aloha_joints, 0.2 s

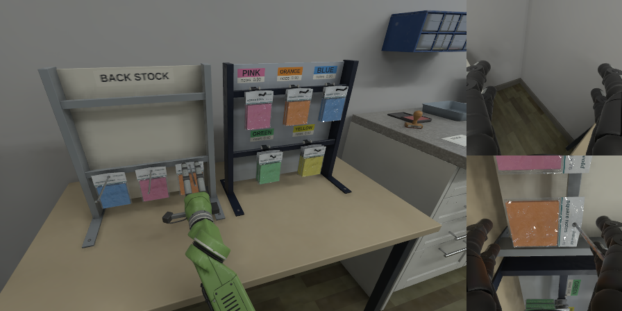R joints -30 -2 58 66 -22 -41 38, 701 68 116, 98 20 0, 0 1 100, 126, tips 18 -71 147, 18 72 147, -18 71 147, -18 -71 147. L joints 58 22 73 95 123 144 -135, 325 587 371, 52 83 -20, 85 -48 21, 126, tips 18 74 147, 18 -74 147, -18 -74 147, -18 74 147. Torso joints 377. Base. Head -5 27. Camera 124 -6 513, 89 -8 -46, -9 -100 0
[1.010, 0.378, 1.274, 1.654, 2.139, 2.520, -2.357, 1.00, 0.018, 0.074, 0.147, 0.018, -0.074, 0.147, -0.018, -0.074, 0.147, -0.018, 0.074, 0.147, -0.520, -0.041, 1.005, 1.155, -0.381, -0.721, 0.657, 1.00, 0.018, -0.071, 0.147, 0.018, 0.072, 0.147, -0.018, 0.071, 0.147, -0.018, -0.071, 0.147, 0.377, 0.000, 0.000, 0.000, -0.087, 0.472]

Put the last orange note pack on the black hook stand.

[1.011, 0.378, 1.275, 1.654, 2.139, 2.520, -2.358, 1.00, 0.018, 0.074, 0.147, 0.018, -0.074, 0.147, -0.018, -0.074, 0.147, -0.018, 0.074, 0.147, -0.499, 0.066, 0.958, 1.062, -0.379, -0.677, 0.644, 1.00, 0.018, -0.071, 0.147, 0.018, 0.072, 0.147, -0.018, 0.071, 0.147, -0.018, -0.071, 0.147, 0.377, 0.000, 0.000, 0.000, -0.088, 0.474]
